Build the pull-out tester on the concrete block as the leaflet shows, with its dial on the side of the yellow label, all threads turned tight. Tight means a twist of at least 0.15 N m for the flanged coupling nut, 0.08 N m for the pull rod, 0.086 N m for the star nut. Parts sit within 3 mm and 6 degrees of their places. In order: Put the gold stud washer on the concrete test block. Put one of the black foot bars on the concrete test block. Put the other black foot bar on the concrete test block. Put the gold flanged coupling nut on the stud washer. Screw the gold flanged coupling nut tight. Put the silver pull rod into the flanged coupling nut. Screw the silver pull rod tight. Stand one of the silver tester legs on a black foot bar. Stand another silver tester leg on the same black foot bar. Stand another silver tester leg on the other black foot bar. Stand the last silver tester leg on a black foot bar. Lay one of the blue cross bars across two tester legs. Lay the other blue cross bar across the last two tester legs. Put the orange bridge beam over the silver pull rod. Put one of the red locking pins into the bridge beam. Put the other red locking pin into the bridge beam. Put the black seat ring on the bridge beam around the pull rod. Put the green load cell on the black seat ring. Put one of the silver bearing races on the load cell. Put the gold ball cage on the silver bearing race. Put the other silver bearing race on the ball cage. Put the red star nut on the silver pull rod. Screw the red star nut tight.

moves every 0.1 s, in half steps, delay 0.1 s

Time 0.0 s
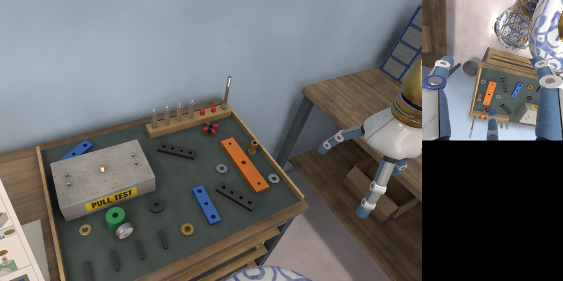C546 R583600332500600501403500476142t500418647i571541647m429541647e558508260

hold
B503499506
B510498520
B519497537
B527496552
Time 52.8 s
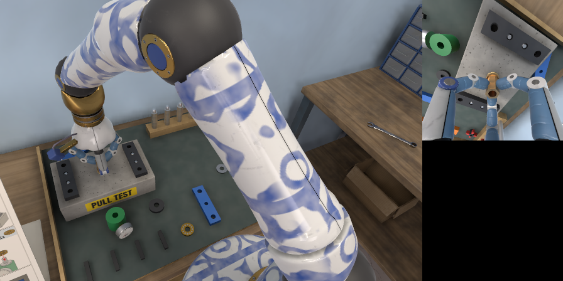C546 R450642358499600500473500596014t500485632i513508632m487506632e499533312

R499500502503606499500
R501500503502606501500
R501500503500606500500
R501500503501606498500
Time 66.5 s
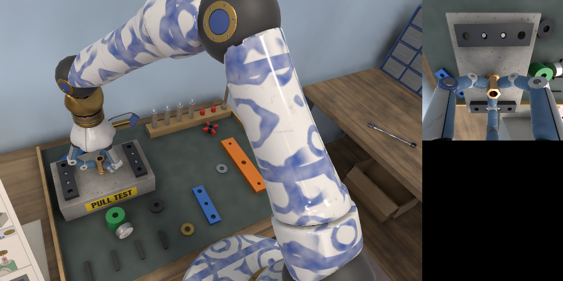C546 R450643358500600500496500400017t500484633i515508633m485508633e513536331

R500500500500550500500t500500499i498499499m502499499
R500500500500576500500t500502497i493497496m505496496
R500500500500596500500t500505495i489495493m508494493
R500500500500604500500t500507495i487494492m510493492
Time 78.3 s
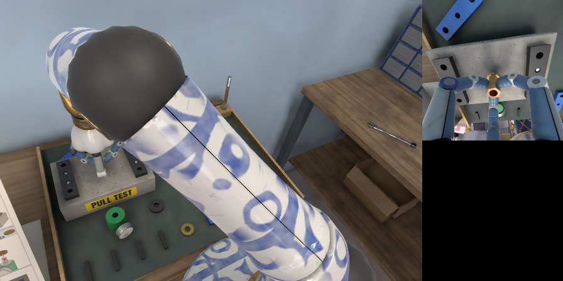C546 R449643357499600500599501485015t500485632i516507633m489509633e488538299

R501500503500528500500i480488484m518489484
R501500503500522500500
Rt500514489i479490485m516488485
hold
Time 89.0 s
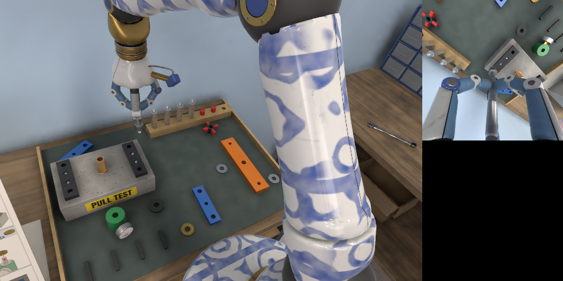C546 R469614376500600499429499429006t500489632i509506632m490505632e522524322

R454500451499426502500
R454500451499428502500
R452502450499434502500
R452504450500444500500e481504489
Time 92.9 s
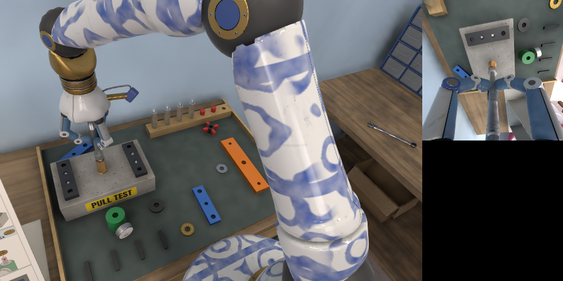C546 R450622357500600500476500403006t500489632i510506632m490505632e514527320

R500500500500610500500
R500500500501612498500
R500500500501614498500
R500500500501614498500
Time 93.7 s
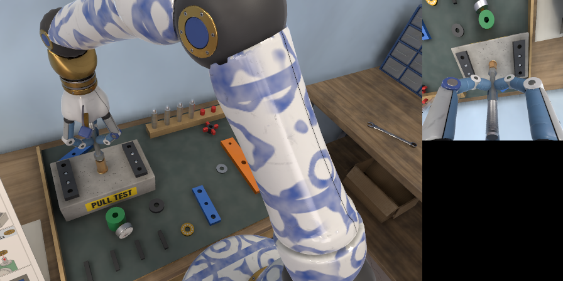C546 R450622358500600500408500540006t500489632i510505632m490505632e508526311

R500500500501612498500
R500500500500612500500
R500500500502612501500
R500500500503614499500
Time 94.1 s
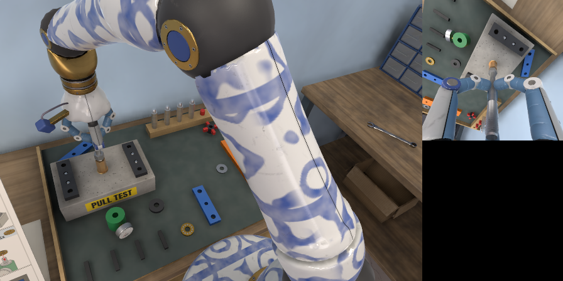C546 R450622358500600499458500591006t500489632i510505632m490505632e505526308

R500500500501614498500e477506476
R500500500500612500500
R500500500500612500500
R500500500501612498500
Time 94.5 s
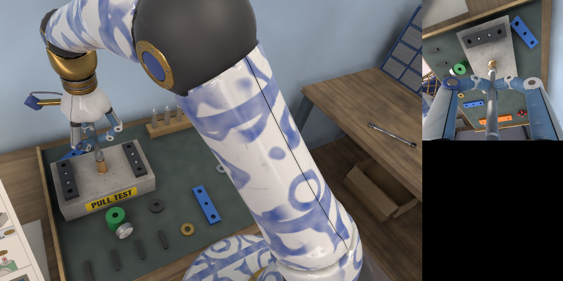C546 R450622357500600499549501587006t500489632i510505632m490505632e501527303

R500500500501612498500
R500500500503612499500
R499500502503612499500
R499500502501612498500i486494489m510493493
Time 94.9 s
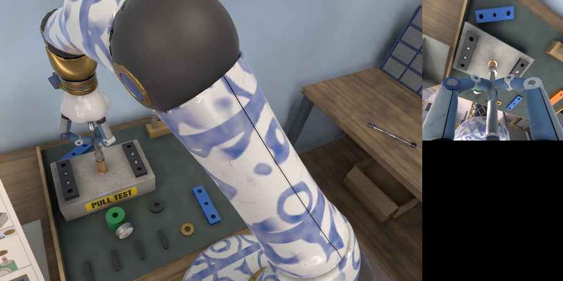C546 R450622357500600500597500523006t500489632i510505632m490505632e497529299

R499500502500612500500
R500500500501606498500
R500500500501566498500
R499500502500524500500
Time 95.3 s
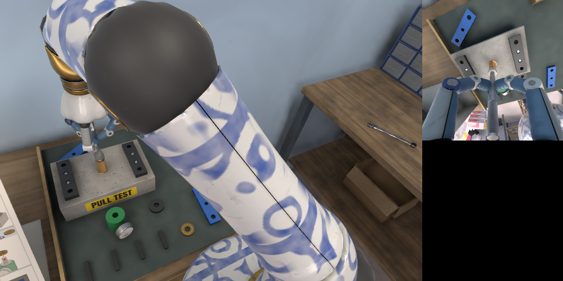C546 R450622357500600500590500456006t500489632i509506632m490505632e493531295

R500500500500504500500
hold
hold
R500502500500496500500t500505496i490495492m508495494
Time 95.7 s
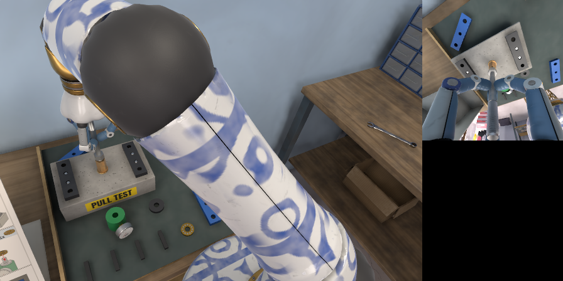C546 R450622357500600500589500454006t500489632i509506632m490505632e493531295

R500502500500490500500t500502499i496498498m503498499
R499502502500474500500t500499500i501500500m500500501
R499500502500456500500t500499500i501501500m499501500
R500502500500428500500t500498500i502501500m499501500
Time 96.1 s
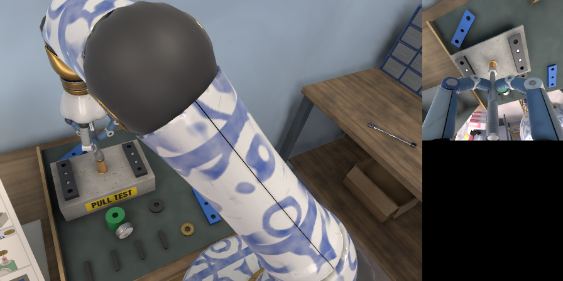C546 R450622357500600500594500466008t500488632i510507633m489506633e494531296

R500502500500402500500t500497500m498501499
R500500500499390502500t500496500i503501499m497502499
R500498500499390502500m497502499
R502498501499390502500i503501500m498502500e515494515
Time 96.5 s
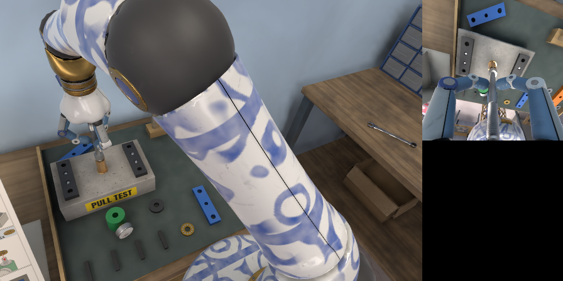C546 R450622358500600500589500545015t500484632i513508632m486508632e498529300

R500498500500390500500
R500500500498390499500t500499501
R500500500497388501500
R500500500499388502500
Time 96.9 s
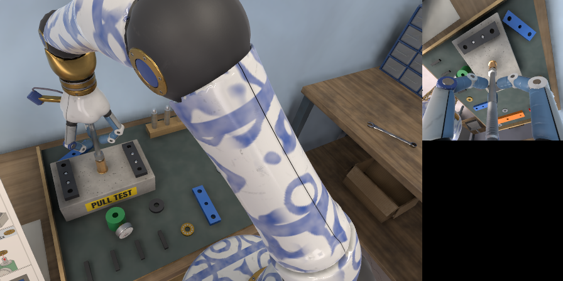C546 R450622358500600500528500596018t500483633i515508632m485509632e501528304

R501498498499390502500
R500498500500390500500
R499500502498390499500
R500500500497390501500
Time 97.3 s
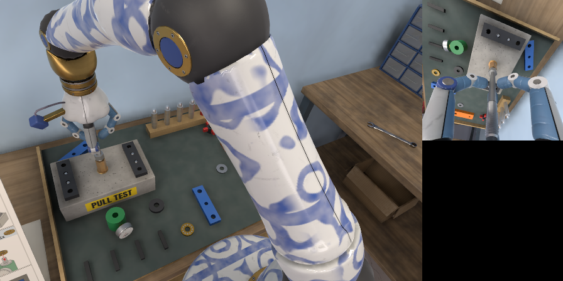C546 R450622358500600500450500586018t500482633i515508632m485509632e505527308

R500500500497390501500
R500500500499388502500
R500500500499388502500
R500498500499390502500
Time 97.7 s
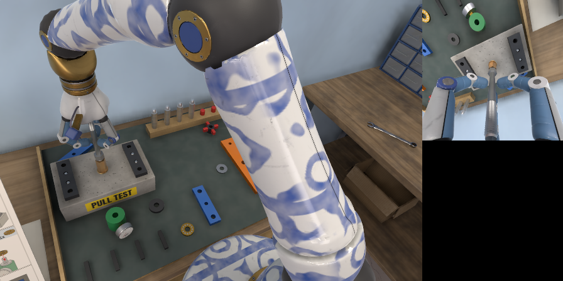C546 R450623358500600500405500532018t500482633i515508632m485509632e507526311

R500498500500390500500
R500500500500390500500
R501500498500390500500
R502500501499390502500
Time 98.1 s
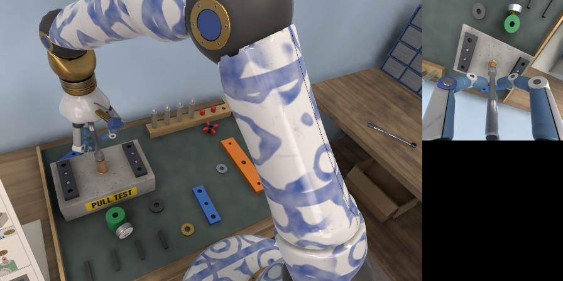C546 R450622357500600500417500444018t500482633i515508632m485509632e511526316

R500500500497390501500e510502515
R500500500498390499500
R500500500500388500500
R502500501499388502500
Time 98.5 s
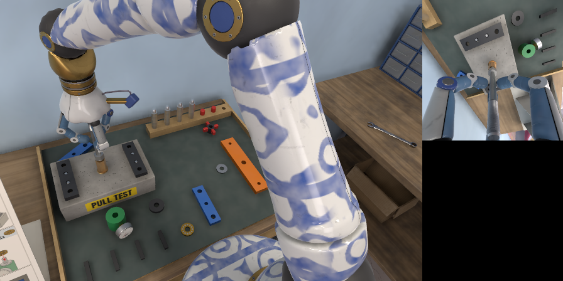C546 R450622357500600500484500401018t500482633i515508632m485509632e514527320

R502500501499390502500
R500498500499390502500
R499498497500396500500
R500500500500434500500
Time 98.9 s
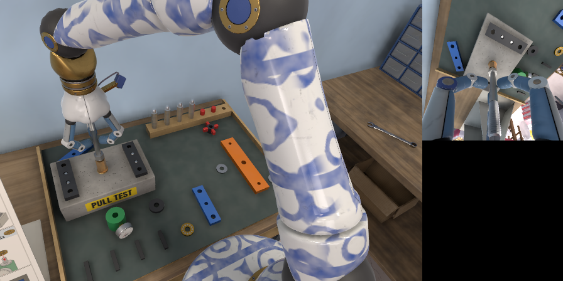C546 R450622358500600500560500420018t500482633i515508632m485509632e517528324

hold
hold
hold
Rt500506500i496498501m504498501
R500498500500504500500
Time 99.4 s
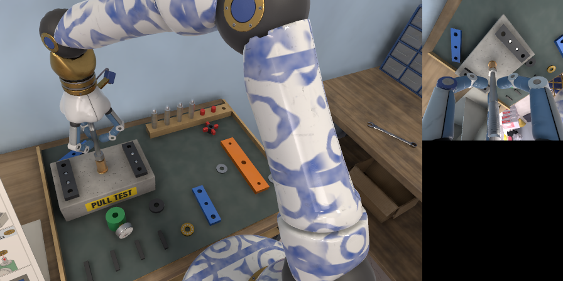C546 R450622358500600500568500427018t500482633i515508632m485509632e517529325

R500498500500510500500t500505500i496498500m504498500
R500500500500516500500t500505500i495497500m505497500
R500500500500532500500i499499499
R500500500500550500500t500502498i495498497m504498497
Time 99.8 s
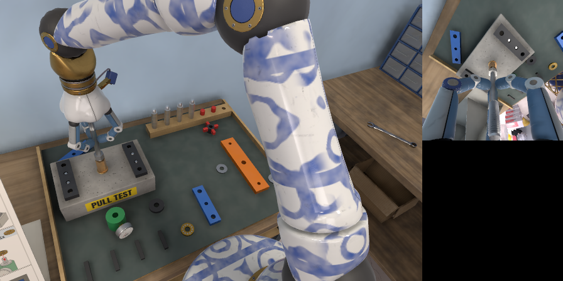C546 R450622358500600500561500420008t500489633i511506634m489506634e517528324

R501502498500578500500t500505495i491495493m508495493
R501502498501600498500t500508493i486493489m511492489
R501500498501610498500
R500498500501612498500m510493491
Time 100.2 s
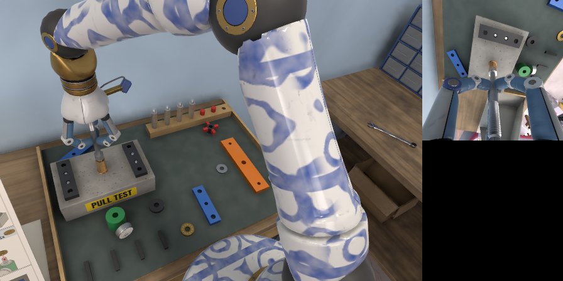C546 R450623358500600500514499401006t500490632i511505633m491506632e515528322

R500498500503612499500
R500498500503610499500
R500498500500610500500i487495491
R500498500500612500500
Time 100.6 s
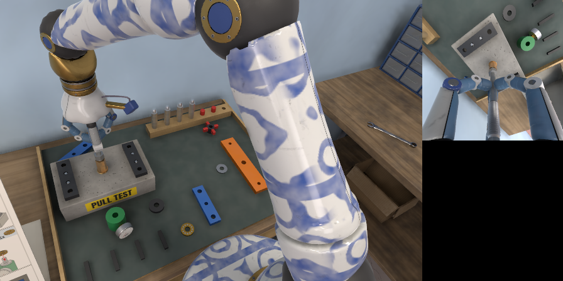C546 R450623358500600500430500429006t500490632i511505632m491506632e511527317

R498498499501612498500
R498498499501612498500
R498498499502612501500
R498498499502612501500
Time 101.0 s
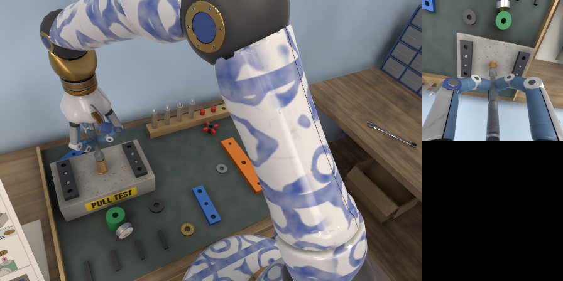C546 R450623358500600500400500504006t500489632i511505632m491506632e509526313

R500498500501612498500e480502478
R498498499501610498500
R498498499501610498500
R499498502500612500500
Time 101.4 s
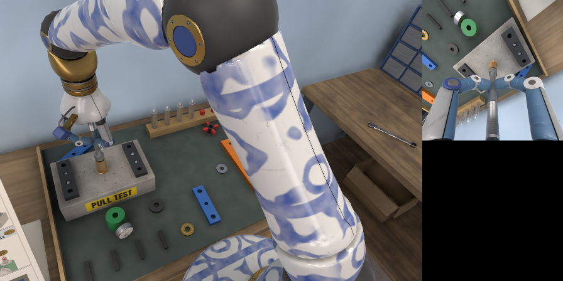C546 R450623357500600500427500569006t500489632i510505632m490505632e506526309

R499498502501612498500
R499498502503612499500
R499500502503612499500
R499498502500612500500
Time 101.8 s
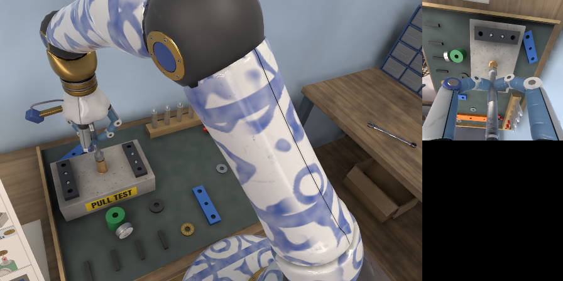C546 R450623357500600500501500600006t500489632i510505632m490505632e503527306

R499498502500612500500
R499498502501612498500
R499500502501610498500
R501500503501610498500e477510476
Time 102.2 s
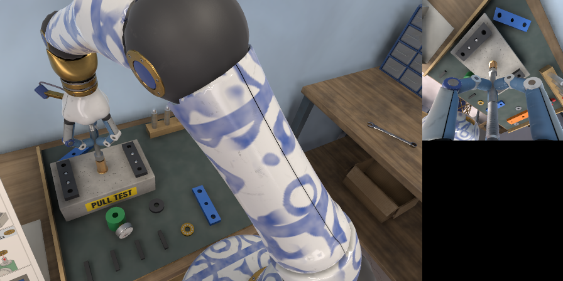C546 R450623357500600499581500559006t500490632i510505632m490506632e498529301

R502498501501612498500
R502498501501612498500
R502498501501612498500
R502498501501604498500
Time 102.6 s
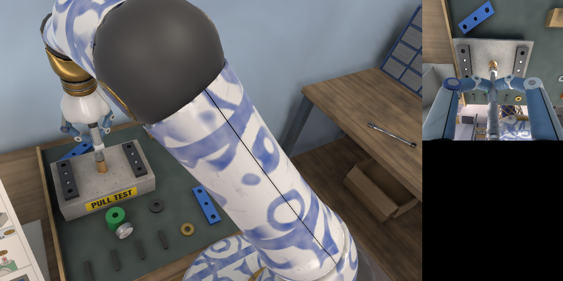C546 R450623357500600499598500481006t500490632i510505632m490506632e494531296

R502498501501566498500
R500498500500524500500
R500498500500504500500t500507495i490496493m509494493
Rt500505496i491497494m507495494
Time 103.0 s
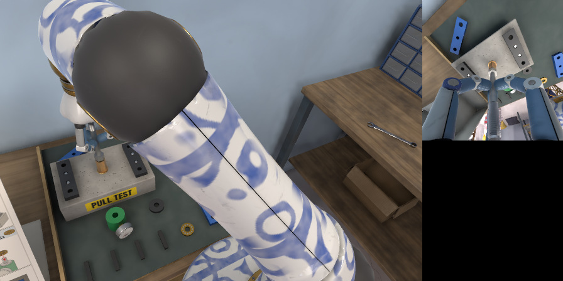C546 R450623357500600500583500445006t500490632i510505632m490506632e492532294

hold
Rt500504497i493498496m506496496
R502498501500496500500t500501499i498499499m502499499
R502498501500490500500t500499500i501500500m499500500
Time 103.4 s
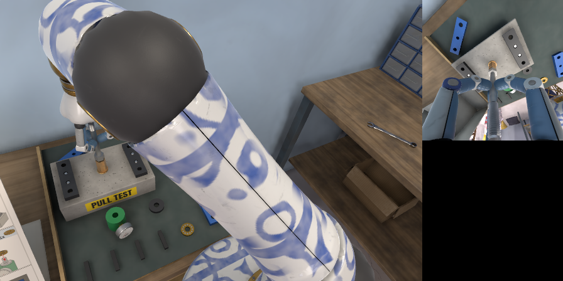C546 R450623357500600500583500444006t500489632i510506632m490506632e492532294

R502500501500474500500t500499500m499501500
R500500500500456500500t500498500i501501500m499501500
R500500500499428502500t500498500i502501500m499501500
R500500500499402502500t500495500i504502500m497502500
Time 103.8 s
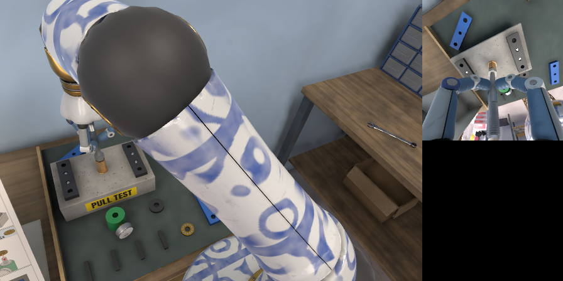C546 R450623358500600500594500467011t500487632i512506633m488507633e494531296

R502500501499390502500
R500498500499388502500
R500498500499386502500
R500498500500386500500i500501500
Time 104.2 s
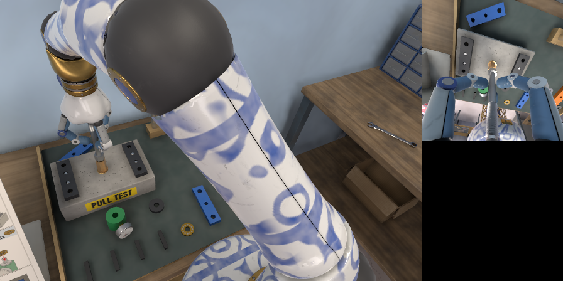C546 R450623358500600500589500545018t500483632i515508633m485509633e499528301

R501500498500388500500
R500500500497388501500
R500498500497388501500e514498517
R500498500499388502500
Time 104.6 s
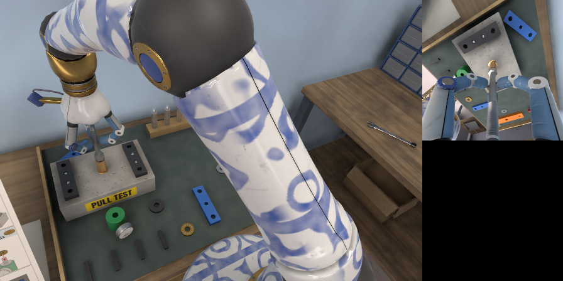C546 R450623357500600500536500593019t500482632i515509633m485509633e501527304

R501500498499388502500
R502500501500388500500
R499500502500386500500
R498500499497386501500
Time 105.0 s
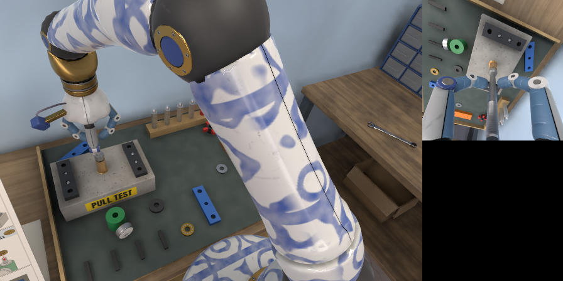C546 R450623358500600500447500585019t500482632i515509633m485509633e505526309

R500498500497388501500
R502500501500388500500
R500500500500388500500
R500500500499388502500
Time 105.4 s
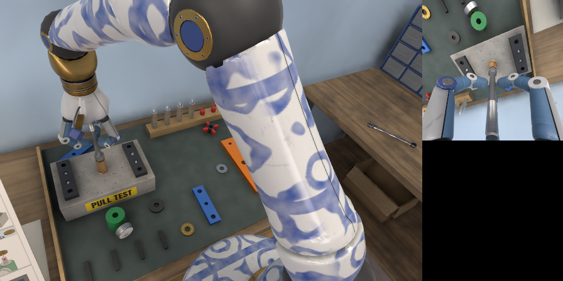C546 R450623358500600500402500517019t500482632i515509633m485509633e509526313

R500498500497386501500
R500498500500386500500
R500500500500388500500
R501500498499388502500
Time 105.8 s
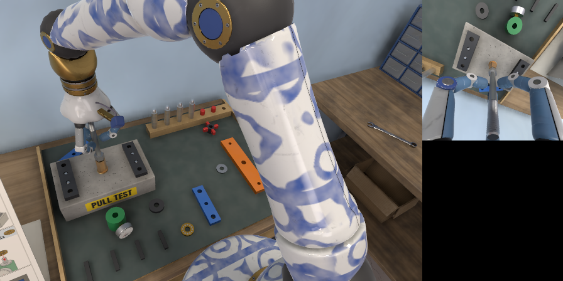C546 R450623358500600500421500439019t500482632i515509633m485509633e512527317

R500500500499388502500e510502515
R500500500500388500500
R500500500500388500500
R502500501499386502500
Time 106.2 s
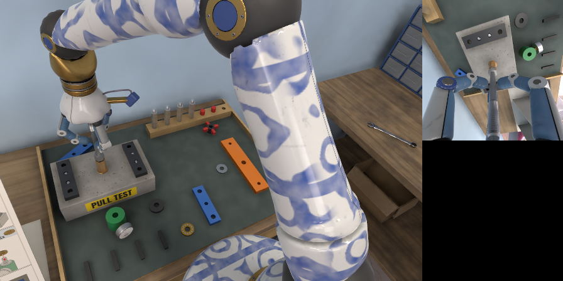C546 R450623357500600500492500400019t500482632i515509633m485509633e514527321

R500500500499386502500
R500498500500396500500
R500498500500434500500
hold
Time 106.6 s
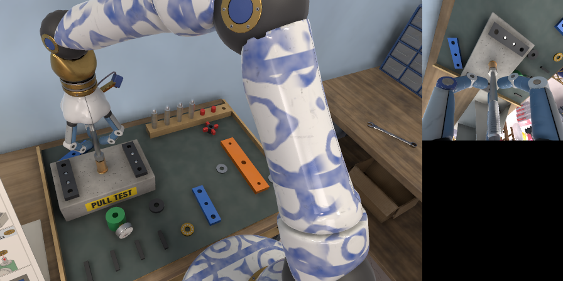C546 R450623358500600500559500419019t500482632i515509633m485509633e517528325

R500500500500496500500
hold
Rt500503501i497498500m503498500
R500500500500504500500t500505501i495497500m505497500
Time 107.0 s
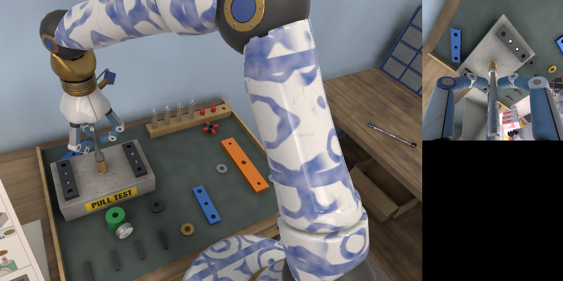C546 R450623358500600500568500426019t500483632i515509633m485509633e517529325

R500500500500506500500t500505500
R500500500500508500500t500505500i495497500m505497500
R500500500500514500500t500505499i500500499m501500499
R500500500500532500500t500500499i498499499m501499499
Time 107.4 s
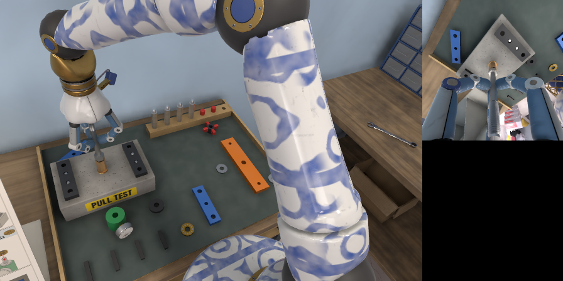C546 R450623358500600500564500423008t500488633i511506634m489506634e517529325

R500500500500552500500t500503497i493496495m506496495
R501500498500578500500t500506495i488494492m511493492
R501500498500598500500t500509494i486493490m513492490
R500498500501608498500
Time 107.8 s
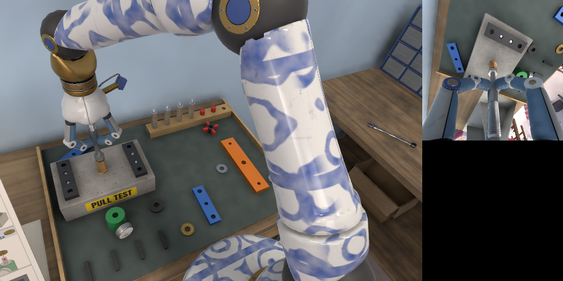C546 R450623358500600500523500403006t500489632i511505633m490506632e515528322

R500498500501612498500
R500498500501612498500i486495490
R500498500500612500500
R500498500500612500500
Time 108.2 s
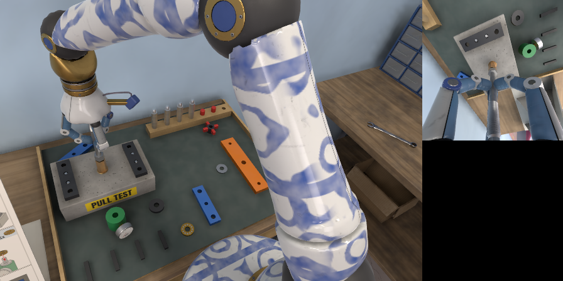C546 R450623358500600500445500417006t500489632i511505633m491506632e512527318

R500498500501612498500
R498498499501612498500
R498498499501612498500
R500498500501610498500
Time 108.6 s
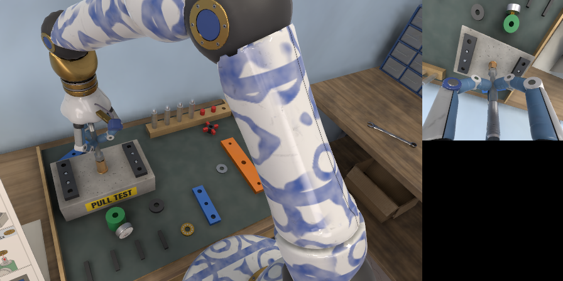C546 R450623358500600499403500474006t500489632i511505633m491505632e510527315

R500500500501610498500
R500500500503612499500e480500475
R498498499503612499500
R498498499501612498500
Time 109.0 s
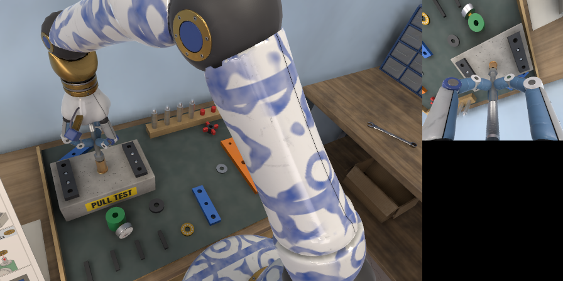C546 R450623357500600500421500562006t500489632i511505633m490505632e506526309

R499500502500612500500
R499500502500612500500
R499498502501612498500
R499500502501610498500i486496490
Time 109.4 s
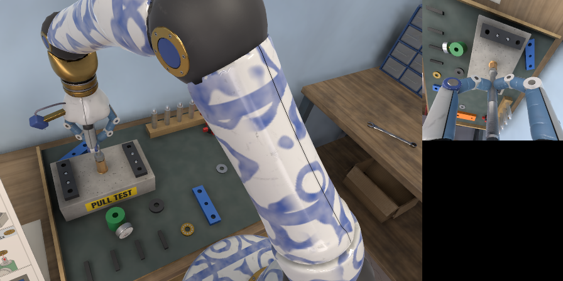C546 R450623357500600499492501600006t500489632i510505633m490505632e502527306

R499500502503610499500
R499498502503612499500
R499498502501612498500
R500500500500612500500
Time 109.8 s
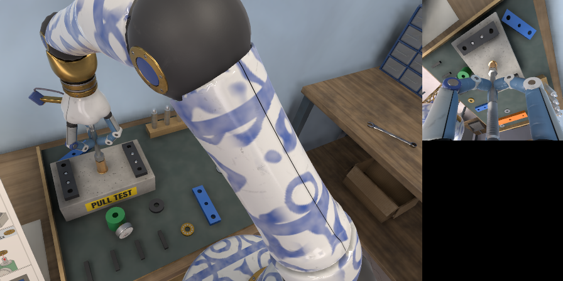C546 R450623357500600500559500580006t500489632i510505633m490505633e500528302

R502500501500612500500
R502500501501612498500e477512476
R502500501501612498500
R502500501501612498500
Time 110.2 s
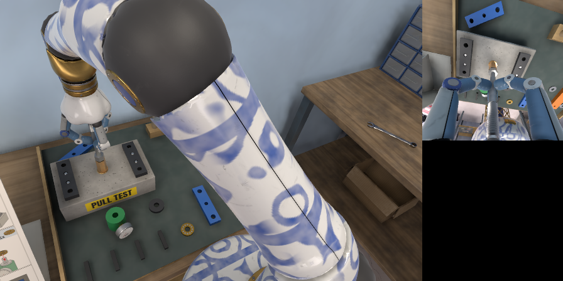C546 R450623357500600500600500500006t500490632i510505633m490506633e495531297

R502500501501604498500
R500498500501566498500
hold
hold
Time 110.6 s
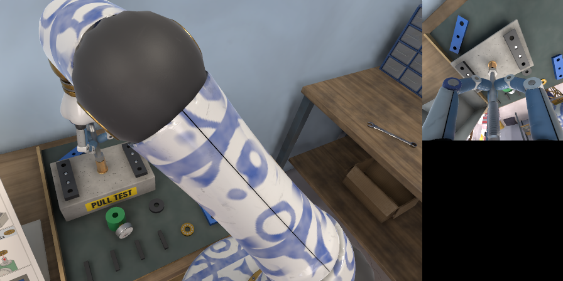C546 R450623357500600500583499444006t500490632i510505633m490506633e492532294

hold
R502498501500496500500t500504497i493498495m507496495
R502498501500490500500t500501500i499500500m501500500
R502498501500476500500t500499500i501500500m499500500
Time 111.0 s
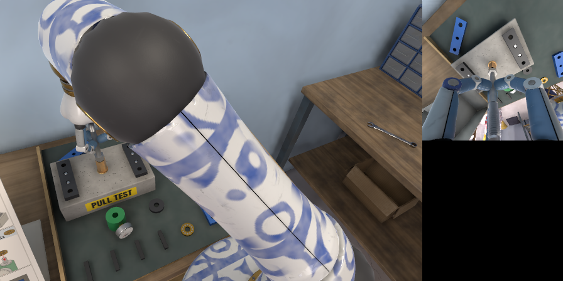C546 R450623357500600500584499445006t500489632i510506633m490506633e492532295

R500500500500456500500t500498500i501501500m499501500
R500500500499430502500t500498499i502501499m499501499
R500500500499408502500t500497499i502501499m498502499
R502500501499396502500t500496500i504502499m496503499
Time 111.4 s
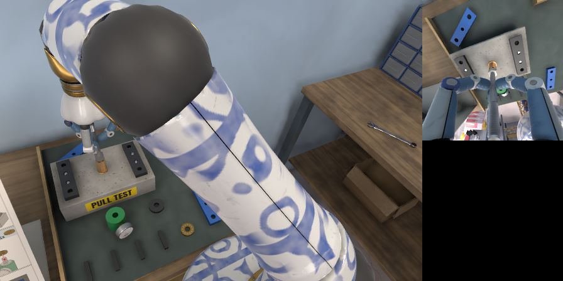C546 R450623357500600500596500474011t500487632i512507633m488506633e494531296

R500500500499394502500i503502500m497502500
R500498500499394502500
R500498500500394500500t500499500
R501498498500394500500
